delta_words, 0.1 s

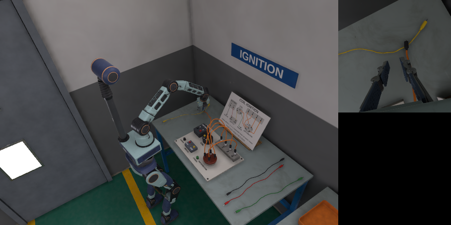R 100 1428 1676, -12 93 35, 95 0 32, 33. Base. Camera 1518, -9 65 76, 99 14 0

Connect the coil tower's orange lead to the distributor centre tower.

R right 20 down 5 away 43 tipaway 8 cw 10 tipleft 1 B500500500
